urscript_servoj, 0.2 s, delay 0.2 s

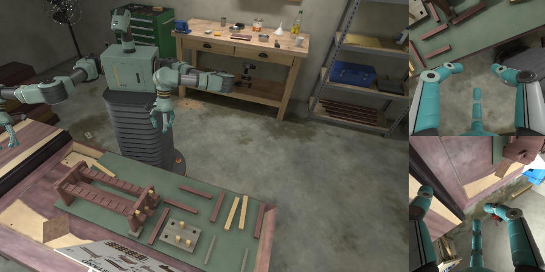R joints 97 -5 94 98 -15 -130 -69, 556 -434 242, 56 26 -79, 71 33 62, 76, tips 0 -90 142, 20 12 147, -21 12 147. L joints 101 60 -81 138 -123 113 -57, 385 241 273, 26 -5 -97, -14 -99 2, 59, tips 0 37 146, 33 -19 147, -33 -19 147. Torso joints 333. Base. Camera 1205 488 969, -74 -4 -67, -8 100 3
servoj([1.6865, -0.0797, 1.6405, 1.7116, -0.2631, -2.2623, -1.1966]) # right
rq_move(119) # right
set_thumb([0.000, -0.090, 0.142]) # right
set_index([0.020, 0.012, 0.147]) # right
set_middle([-0.021, 0.012, 0.147]) # right
servoj([1.7671, 1.0450, -1.4052, 2.4093, -2.1507, 1.9758, -0.9866]) # left
rq_move(149) # left
set_thumb([0.000, 0.037, 0.146]) # left
set_index([0.033, -0.019, 0.147]) # left
set_middle([-0.033, -0.019, 0.147]) # left
set_torso([0.333])
set_base([0.000, 0.000, 0.0000])

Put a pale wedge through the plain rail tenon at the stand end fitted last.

servoj([1.6854, -0.0793, 1.6414, 1.7100, -0.2622, -2.2616, -1.1970]) # right
rq_move(172) # right
set_thumb([0.000, -0.052, 0.147]) # right
set_index([0.016, 0.010, 0.146]) # right
set_middle([-0.017, 0.009, 0.147]) # right
rq_move(148) # left
set_thumb([0.000, 0.038, 0.146]) # left
